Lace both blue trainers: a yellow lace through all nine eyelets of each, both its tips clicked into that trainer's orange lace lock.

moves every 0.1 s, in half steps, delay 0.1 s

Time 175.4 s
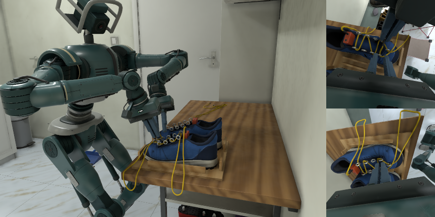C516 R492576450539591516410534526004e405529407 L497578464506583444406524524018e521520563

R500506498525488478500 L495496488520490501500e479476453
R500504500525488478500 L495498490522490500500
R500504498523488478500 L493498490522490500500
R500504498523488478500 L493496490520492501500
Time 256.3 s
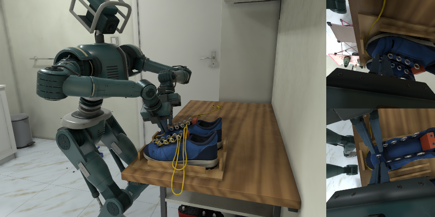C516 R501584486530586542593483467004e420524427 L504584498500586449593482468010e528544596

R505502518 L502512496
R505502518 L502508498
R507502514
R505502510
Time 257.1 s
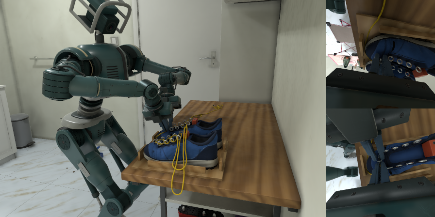C516 R502584490530586542593484467004e424524428 L504586497500586449593482468010e528546595

hold
hold
hold
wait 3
R500502502500500500510
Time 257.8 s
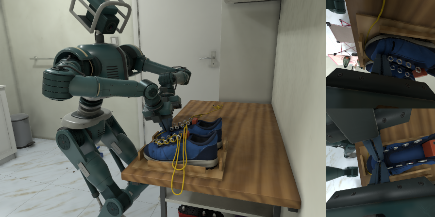C516 R502584490530586542593484467004e424524428 L504586497500586449593482468004e528546595

R500502502500500500506 L502502500
R498502500 L504502504
L505502512
R500502496 L507504518
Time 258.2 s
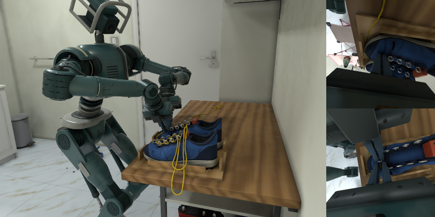C516 R502584490530586542593484467009e424524428 L504586497499586449593482468004e528546596

L509504519
R500500496 L510504521
R498498498 L508504522
R498492498 L507500520
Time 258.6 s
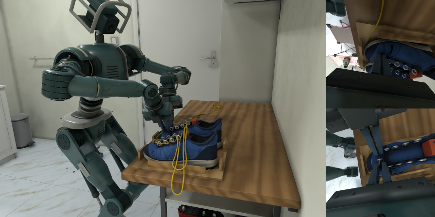C516 R502584490530586542593484466010e423524428 L506587502500586449593482468004e529546601

R498486498 L505498518
R498482498 L505494516e505488516
R496480498500500500508 L503490514
R494478498 L499482510
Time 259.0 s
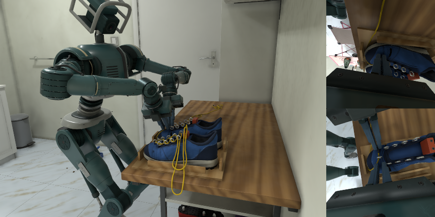C516 R501581489530586542593484467010e422523428 L507586505500586449593482468004e529545604

R496476500 L494480506
R499484508494504502500 L496482504493502490500
R501492514488508505500 L498488500487504481500
R501496520484510507500 L500490500482504477500
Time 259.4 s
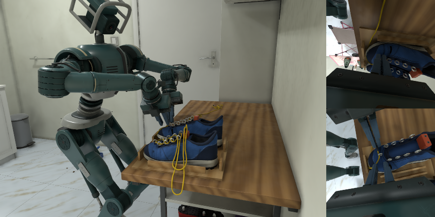C516 R500578490530587539592484465018e423521428 L507583506503585447592477468004e530544606

R501496520482512507500 L500492500482502475500
R503496520480512507500e547470515 L498490500482504473500
R503496520482510507500 L498490498482504473500
R501496518486508507500 L498492498484502479500
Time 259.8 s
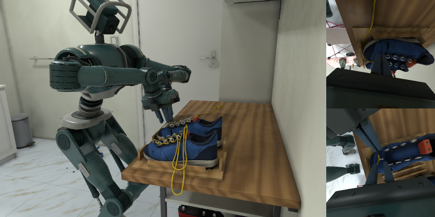C516 R501577494528592527590484460018e430517430 L506581506515577437586459470004e529545608

R501498512490506505500 L498494500489502485500
R500500506494504502500
L500498500498500498500
hold
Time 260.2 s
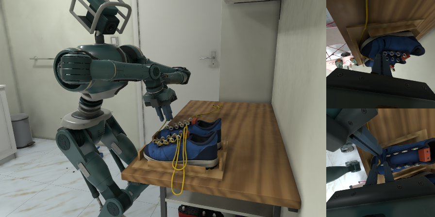C516 R501576497525595519589485457018e437514433 L506579506522569431580447472004e529547610

hold
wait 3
R500500502504500502500
R502502506508500501500
R503502508510498501500
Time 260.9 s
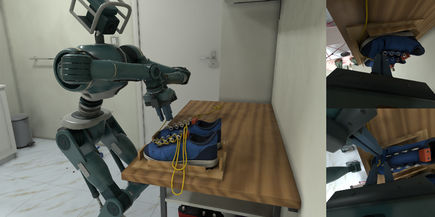C516 R501577497525595521589486457018e437515432 L506579506522569431580447473004e529548610

R503504508510498501500
R502504506510500501500
R504502506510500501500
R504502506510500501500
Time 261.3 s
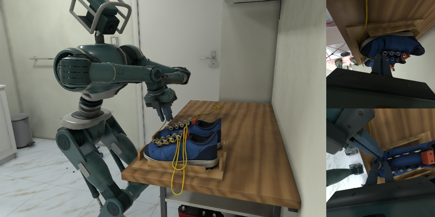C516 R502577499524593528590490457018e436517432 L506579506522569431580447473004e529548610

R503502508510500501500
R502502506508500499500
R502502504506498500500
hold
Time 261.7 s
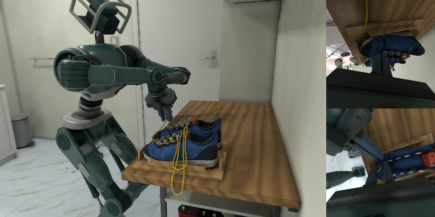C516 R503578500524591533590493456018e435518432 L506579506522569431580447473004e529548610

R500500502
hold
hold
R500500500500500500482
hold
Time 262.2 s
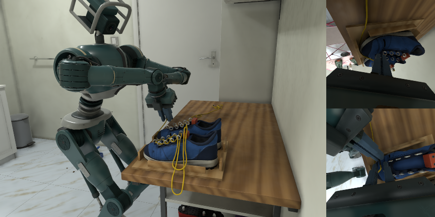C516 R503578500523591534590493457015e435518431 L506579506522569431580447473004e529548610

hold
hold
hold
hold
L500500500500500498510
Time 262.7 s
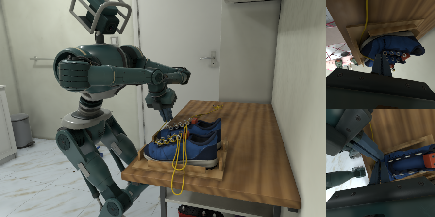C516 R503578500523591534590493457004e435518431 L506579506522569431580447473004e529548610

L500500500500500498506
hold
hold
R498500496500500498500 L500500500502500506513
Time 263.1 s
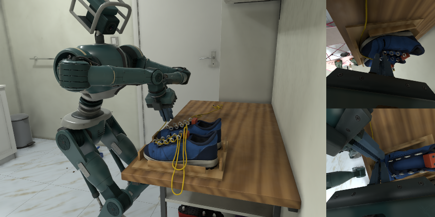C516 R503578500523591534590493457004e435518431 L506579506522569431580446473010e529548610

R493502488502498496500 L498498498509500513500
R486502479503496492500 L496496498515502519500
R484502473503496490500 L494496496522502525500
R482502471503496490500 L492496497524502528500
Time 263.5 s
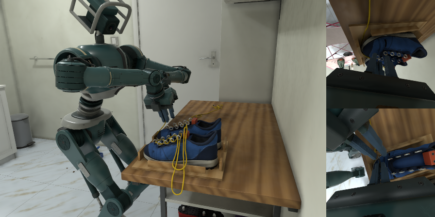C516 R501578498526590536590491458004e431519430 L506579506516574435584455469023e529545608

R484502471505496490500 L492494499522502529500
R484504473503496492500 L494498496518500523500
R488506475502496494500 L493504488513500515500
R490510471 L493510482507500510500
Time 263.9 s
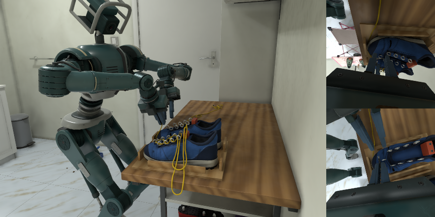C516 R497579491532586539591485461004e419522427 L504579505500586448590478463023e530541602

R487514463 L495514480
R485512451 L495514484
R482504439 L497508490
R486498447
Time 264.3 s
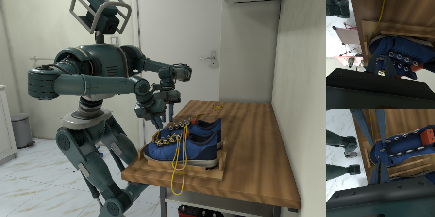C516 R495581484532586539591484461004e413523426 L503581502497587450591481463023e530542599

R498498474
R515500507e520492499
R527502538 L500504500
R530504550 L500506498
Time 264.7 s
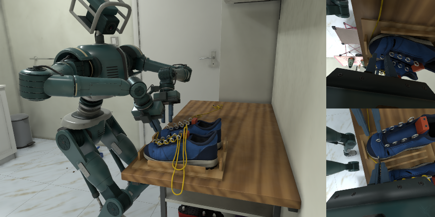C516 R494580478532586540591484461004e409523426 L503581501497587450591481463023e530542598

R523506544 L500506496
R512504527 L500504496
R505500512 L500502498
hold
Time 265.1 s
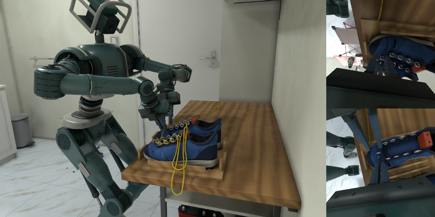C516 R499582487532586539591484461004e419523427 L503582500497587450591481463023e529543598

R500500500
hold
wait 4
R504506502502502498500 L506500496500502500488
R506512506 L510500493
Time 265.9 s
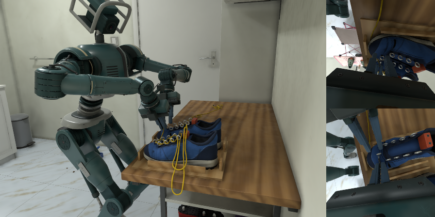C516 R499582487532586539591484461004e419523427 L503582500497587450591481463023e529543598

R506512506 L508504493500502502500
R504508506 L504512496
R505504508 L504518496
R507504514 L502522494
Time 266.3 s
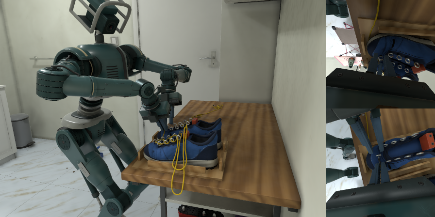C516 R500584488533586540590483460004e420524427 L504584499496587450590482461013e529543597

R507502518 L502512496
R507502518
R505502514 L500504500
R503500508
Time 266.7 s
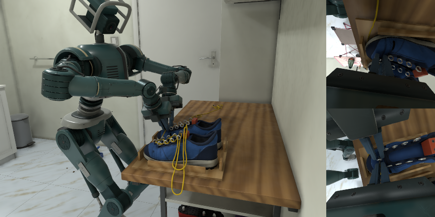C516 R502584491533586540590484460004e424524428 L504586499496587450591482461011e529545597

hold
hold
L502500500500500500490
L504500498
hold
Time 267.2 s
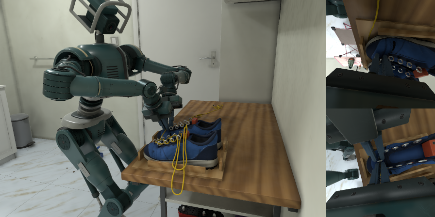C516 R502584492533586540590484460004e424524428 L505586498496587450591482461005e529545597

hold
L500500500
R500500500
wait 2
R500500500500500500510
R498500502500500500506
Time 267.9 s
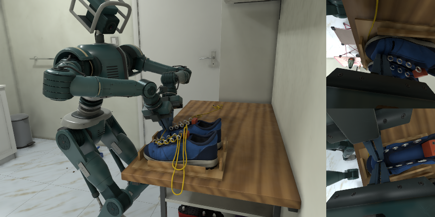C516 R502584492533586540590483460005e424524428 L505586498496587450591482461004e529545597

R498500500 L502502506
R498500498 L505502512
L507502518
R498500498 L509504519e503494518
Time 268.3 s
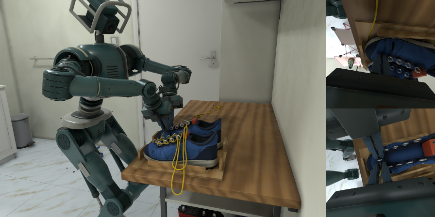C516 R502584492533586539590483460010e424524428 L505586500496586450590482461004e529545598

L509504519
R498498498 L509502519
R498492498 L507500520
R498486498 L507498518
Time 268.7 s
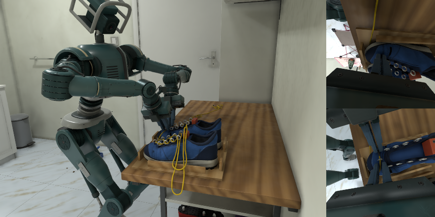C516 R501584491533586540590484460010e423524428 L507587504496587450591482461004e529544603

R498482498 L505494516
R496480498500500500508 L505490516
R496478500 L501484512
R496478500e496484500 L497480508500500498500e502492502
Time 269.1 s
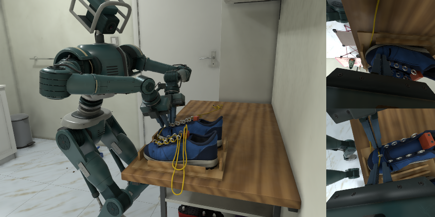C516 R501580491533586540590483460016e422523428 L508585507496586450590482461004e530543606

R498484506494504502500 L496482504493500490500e503492508
R501492514488508507500 L498488502487502483500
R503496520485510509500 L500492500482504477500
R505498520485512509500 L500492498480504475500
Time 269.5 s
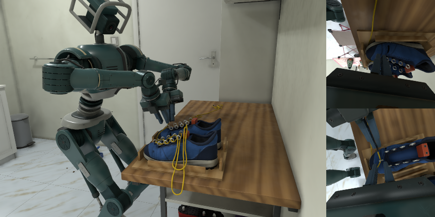C516 R501577494531589532589484457018e427519429 L508582508504582443587470462004e530543609

R503498520483512509500 L498490498478504475500
R503496520483510509500 L498490498480504475500
R503496518486508507500 L498492498482502479500
R503498512490506505500 L498494500487502485500
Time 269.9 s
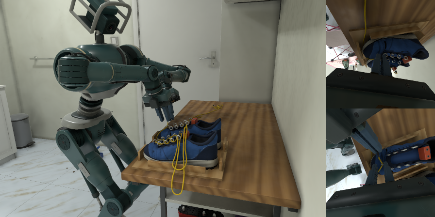C516 R501577497527594521587485453018e435516431 L507580507514573433580452465004e529545612

hold
R500500502498502500500
L500500498
hold
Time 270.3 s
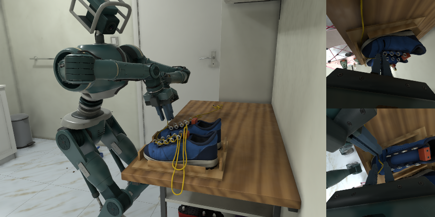C516 R501577498526595517586485451018e439514433 L507580507517569430578447467004e529547614

R500500500
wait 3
R505504508502498500500
R507506514504498502500
R509506515504498502500
R507504512
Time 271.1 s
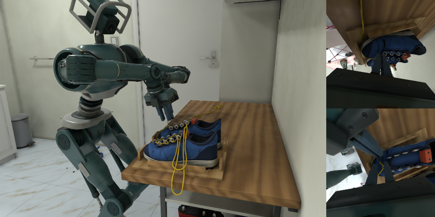C516 R502577500526595518586486452018e440515434 L507579507517569430578447467004e529547614

R505502508
hold
R500500500
hold
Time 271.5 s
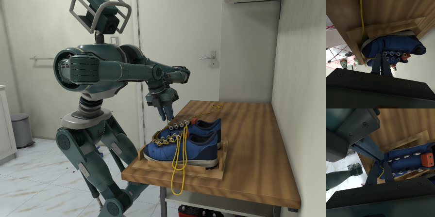C516 R503578501526595519587486452018e442515435 L507579507517569430578447467004e529547614

R500500500500500500482
R500500500
hold
hold
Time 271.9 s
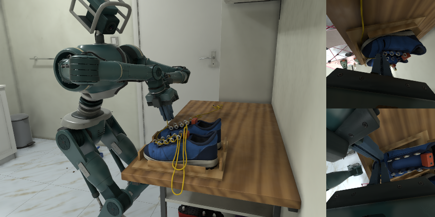C516 R503578501526595519587486452004e442515434 L507579507517569430578447467004e529547614

hold
hold
L502500500500500500510
L502500500500500500506
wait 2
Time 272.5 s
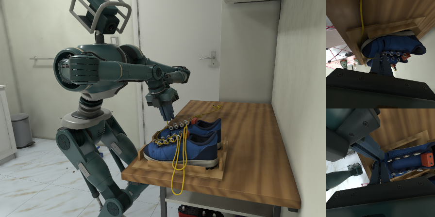C516 R503578501526595519587486452004e442515434 L507580507517569430578447467010e529547614

R502498494500498498500 L502500498500500504520
R505498484496496496500 L508502495503502514500
R508498473493496492500 L516502493504504524500
R512498465491494491500 L519500491506506530500
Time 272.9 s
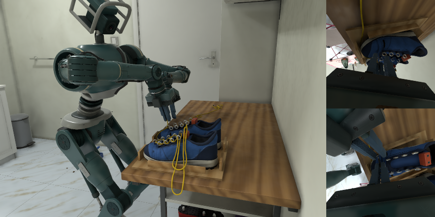C516 R504578499527595518587484454004e441515434 L508580507512571431581452465024e529546614

R512498465491494491500 L519498489506506532500
R510498471491496493500 L515498491504504526500
R509504479 L511504491501502518500
R507512489498498498500 L505516492501502510500
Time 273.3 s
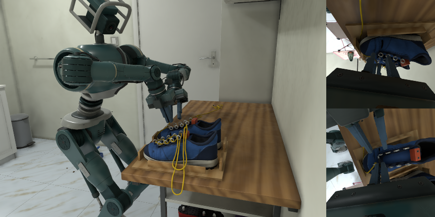C516 R506577492532594513588476458004e437515432 L512580504495574433587470461030e530543614

R506516496 L501518492
L502510496
hold
hold
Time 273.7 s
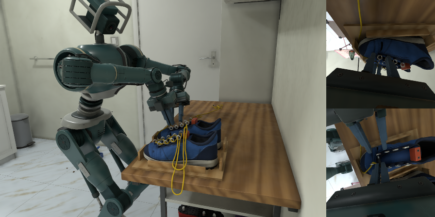C516 R507579491532594513588475459004e437516432 L513582503493574433588473460030e529544613

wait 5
R502510498 L500502498502500500480
R504518498 L500502496
R504518500 L502506496
R506510504 L504510496
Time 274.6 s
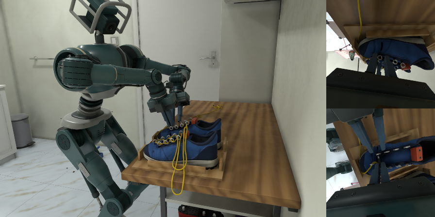C516 R507581491532594513588476459004e437517432 L512582503493575434588473460016e530544613

R507504510 L502514496
R507504514 L502514496
R507504514e519494511 L502510498
R507504516 L502506498e500498500
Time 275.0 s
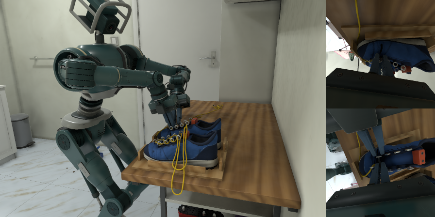C516 R508583493532594513588476459004e439518433 L513585502493575434588473460010e529546612

R505502512 Le502492500
R503502508
hold
hold
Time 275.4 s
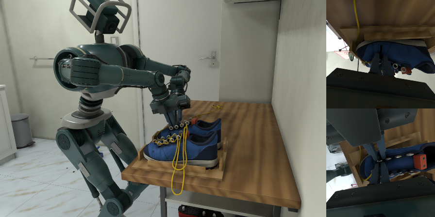C516 R510584495532594513588475459004e442517435 L513586502493575434588473460010e529545612

L500500500
hold
L500500500500500500490
hold
L498500502
hold
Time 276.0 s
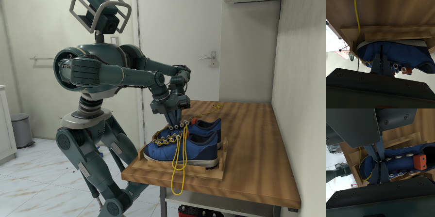C516 R510583495533594513588475458004e442517435 L513586502492575434588474460005e529545612

L500500500
hold
hold
R500500500
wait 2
R502500500500500500510
R502500500500500500505
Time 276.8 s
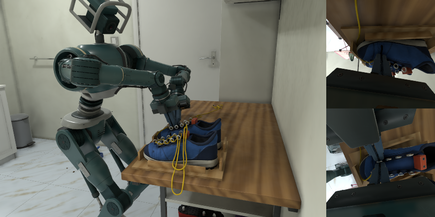C516 R510583495533594513588475459005e442517435 L513586502493575434588473460004e529545612

R502500498 L504500506504504498500
L507502512510510493500
R500498496502498498500 L513500515517518485500
R498498498506498498500 L515496517525524478500
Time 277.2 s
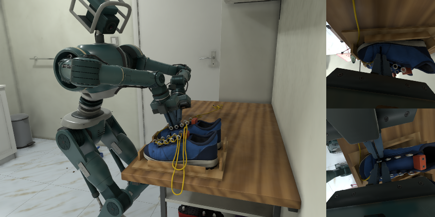C516 R510583495533594513588475459008e442517435 L514586503492578438585472455004e530543612

R498498498508498497500 L515494515523524478500
R498496498508498497500 L515494515517518483500
R498492498506498498500 L515494517509508491500
R496488500 L511494515502500498500
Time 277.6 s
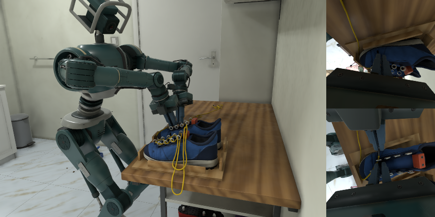C516 R510582494535592519588475459008e438518433 L517585507496587450572469439004e532536608

R496484500498500500500 L509494517498490504500
R494480500496502502500 L505492518496486506500
R492476501496502502500 L505488518496490504500
R494476498496502502500 L505486516498494502500
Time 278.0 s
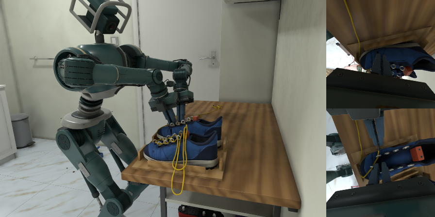C516 R509579495534592518588475459008e438517433 L518583510496586449577470443004e531536611

R511478489504500506500 L503488512504492500500
R531480478513498507500 L499492508508488499500
R546478469517498509500 L494494506510486501500
R550478468519498511500 L492496507512484501500
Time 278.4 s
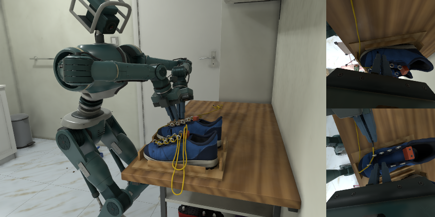C516 R513574490530592524589482458008e438516433 L518581512500588452581472449004e532534612

R550476468521498513500 L492496507512484501500
R550478466521498511500 L493494509512484501500
R548478469519500511500 L493494509512484501500
R542482473517500509500 L494496506510486499500
